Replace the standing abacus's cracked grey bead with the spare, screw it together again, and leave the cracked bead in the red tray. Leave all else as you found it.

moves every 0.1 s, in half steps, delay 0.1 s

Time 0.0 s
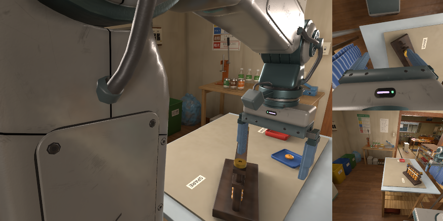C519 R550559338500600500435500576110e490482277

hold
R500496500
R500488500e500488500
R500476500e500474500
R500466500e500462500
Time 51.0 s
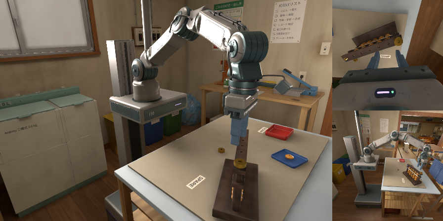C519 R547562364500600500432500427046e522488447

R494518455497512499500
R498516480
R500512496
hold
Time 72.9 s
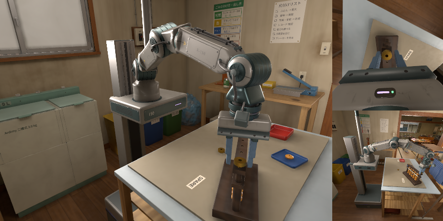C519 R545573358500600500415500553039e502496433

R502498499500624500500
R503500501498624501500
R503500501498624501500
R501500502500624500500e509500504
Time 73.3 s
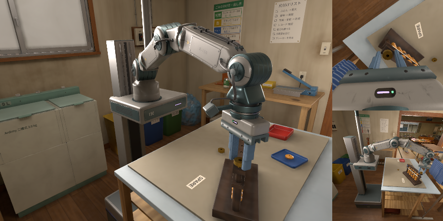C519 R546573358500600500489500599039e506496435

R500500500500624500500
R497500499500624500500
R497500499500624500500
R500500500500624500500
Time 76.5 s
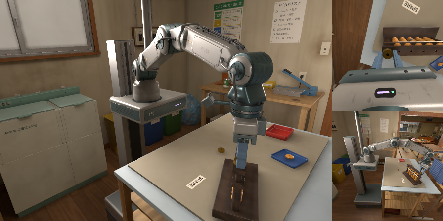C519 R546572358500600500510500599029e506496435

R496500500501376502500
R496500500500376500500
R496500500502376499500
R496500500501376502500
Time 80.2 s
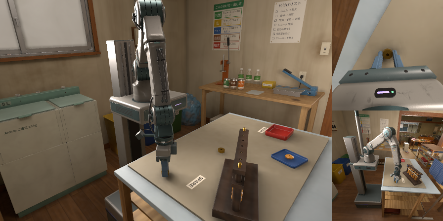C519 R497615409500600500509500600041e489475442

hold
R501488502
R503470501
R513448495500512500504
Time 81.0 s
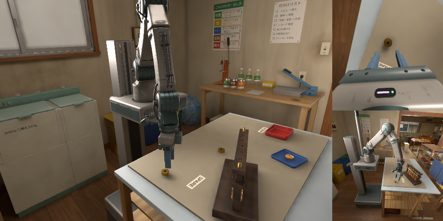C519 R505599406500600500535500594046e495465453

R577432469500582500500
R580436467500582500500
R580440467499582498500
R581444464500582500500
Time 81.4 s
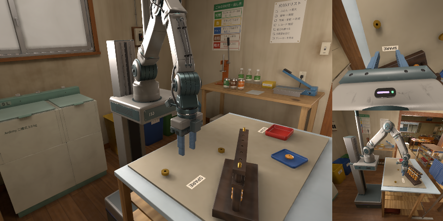C519 R521585399500600500581500558046e508463460

R583446463500582500500
R587450463500582500500
R587454463500584500500
R586460464500576500500
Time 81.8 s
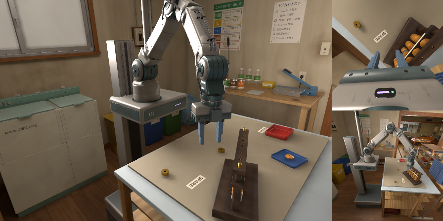C519 R539574392500600500600500502046e520468463

R584466465499564498500
R571482470497544499500
R550502478500524500500
R527514487500510500500
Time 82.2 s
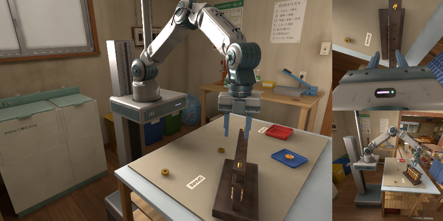C519 R554568386500600500593500464046e527475462

R510516494
R503510501
R499506503
R498504501
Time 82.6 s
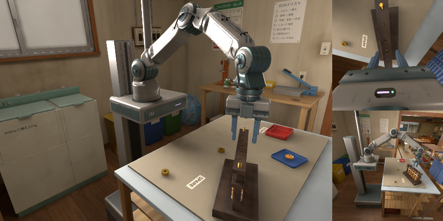C519 R558571384500600500592500460046e529479460

hold
hold
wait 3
R497514499
R496526498500498500500
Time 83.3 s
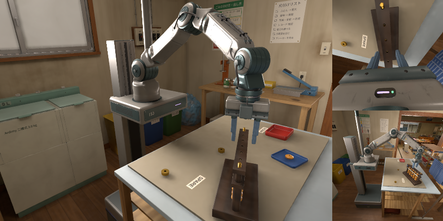C519 R557571384500600500592500460046e529479460

R496528498
R497520499
R498512501
R500508500
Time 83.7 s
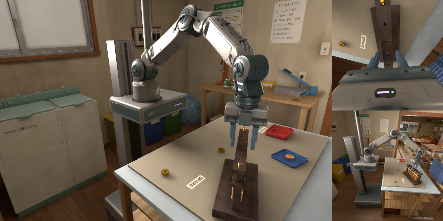C519 R557576384500600500592500461046e529481459

hold
hold
R500498500500500500465
hold
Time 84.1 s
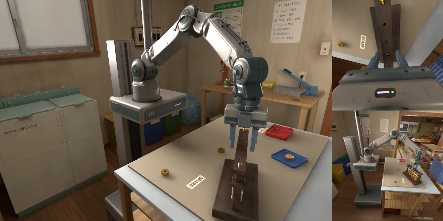C519 R557577384500600500592500461046e529481459

hold
hold
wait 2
R500486500
R500470500
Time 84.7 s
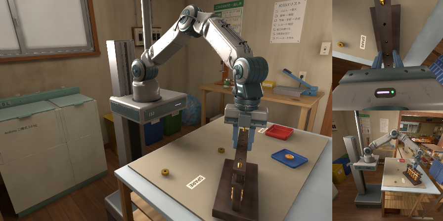C519 R557576384500600500592500461029e529481459

R498460501e498484513
R492460507e497480515
R474480522
R451502540
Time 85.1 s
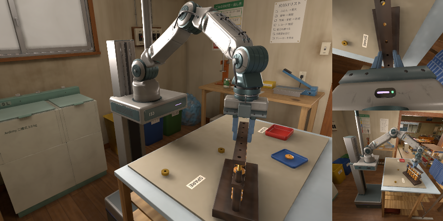C519 R555569386500600500592500461030e528476462

R433526553
R428544558
R427558561
R429564557
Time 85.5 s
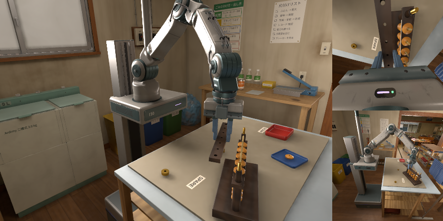C519 R540578397500600500592500461029e523468467

R434568554
R437574551502502499500
R442578548
R446584543
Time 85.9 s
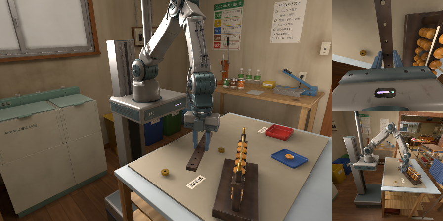C519 R526593408500600500592500460029e519467464

R457590537
R467590526
R481574516
R492554507
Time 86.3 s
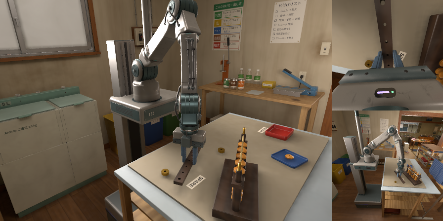C519 R519611414500600500592500460029e517474455

R499532503
R500518500
hold
hold
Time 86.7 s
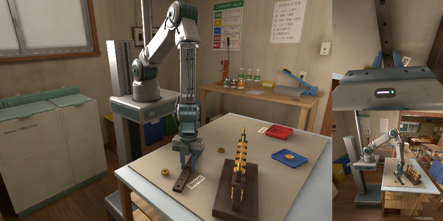C519 R519616414500600500592500460030e517478452

R500502500500500500512
hold
hold
hold
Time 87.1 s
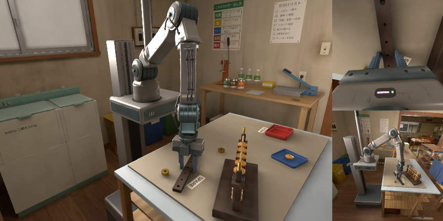C519 R519616414500600500592500460042e518478452

R500496500
R500480500
R502458499500500500505
R509430492
R519410484
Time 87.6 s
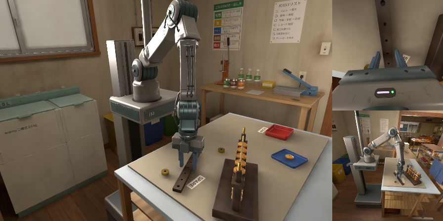C519 R519610414500600500592500460047e517472457

R530404476
R539408468
R549414460
R554422454
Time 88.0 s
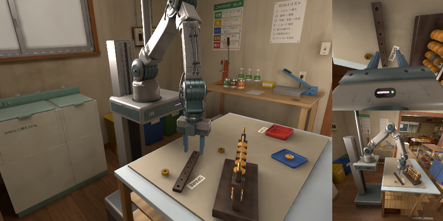C519 R526591408500600500592500460047e519465466

R561428450
R565434448
R568440446e527520498
R571446443
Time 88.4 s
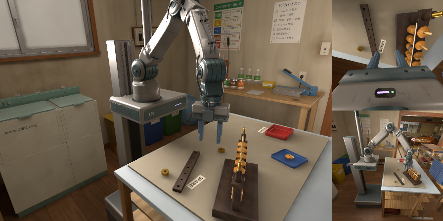C519 R539576398500600500592500460047e523467468

R572456442
R567470445
R552492458
R533510474
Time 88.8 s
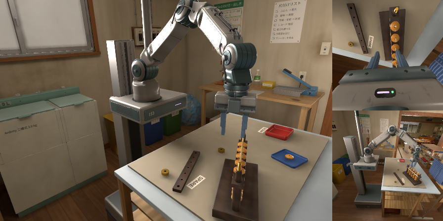C519 R554567386500600500592500460047e528475462

R515516486
R504514495
R500508500
R500506500
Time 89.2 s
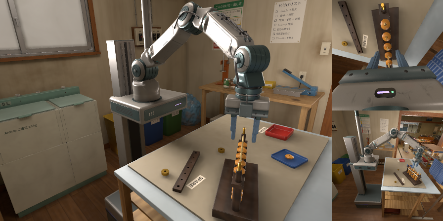C519 R557570384500600500592500460047e529478460

R500502500
hold
hold
hold
hold
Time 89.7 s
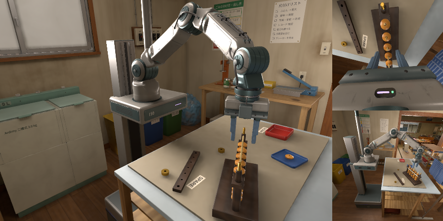C519 R557571384500600500592500460047e529479460

R498516501
R498532501498498501500
R498548501
R500554500
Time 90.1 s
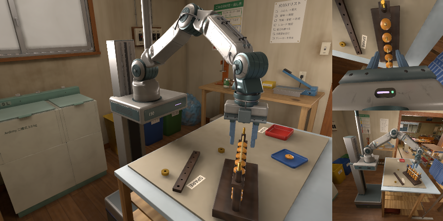C519 R557576384500600500592500461047e530481459

R500554500
R500548500
R500534500
R499520498
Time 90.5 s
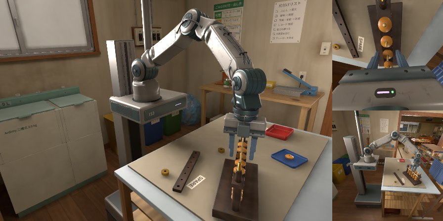C519 R557586384500600500592500461047e531485457

R499510498
R500506500
hold
hold
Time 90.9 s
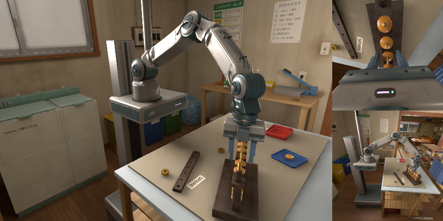C519 R557588384500600500592500461047e532486457

R500500500500500500465
hold
hold
hold
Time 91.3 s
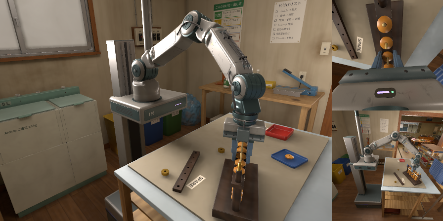C519 R557588384500600500592500461030e532486457

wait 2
R500486500
R500472500
R498456501
R498448501
R500444500
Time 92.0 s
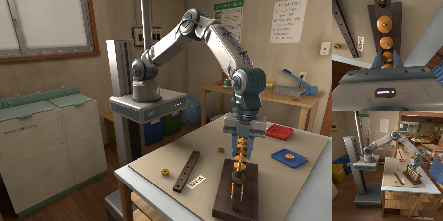C519 R557582384500600499592500461030e530482459

R500444500
R498452501
R495462503
R480476517
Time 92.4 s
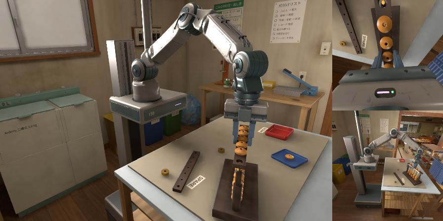C519 R556571384500600499592500461030e528477461

R463490528
R448506537
R443522538
R450532534
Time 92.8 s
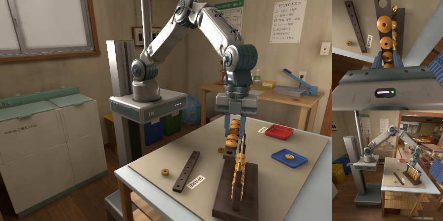C519 R548570390500600499592500461030e525470465

R462536527
R473536521
R478536518e504504500
R481536516
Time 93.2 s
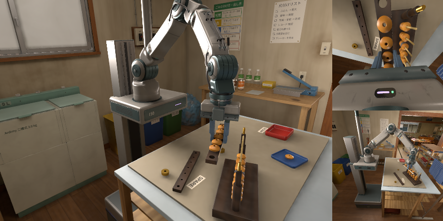C519 R541578395500600500592500461030e524469466

R484536512500502500500
R484536509
R487536510
R491536508
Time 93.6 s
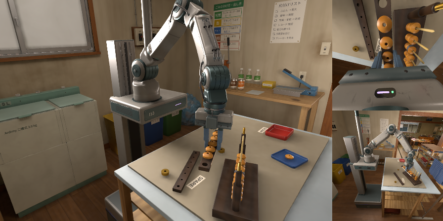C519 R537586398500600500592500460030e524471464

R492536507
R491536505
R493536504
R493536504
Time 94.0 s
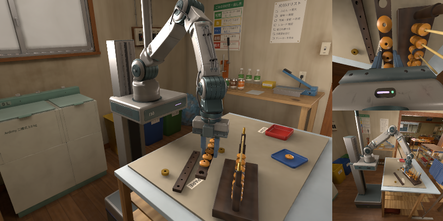C519 R535593399500600500592500460030e525474461

R495536503
R496536505
R498536504
R497538502
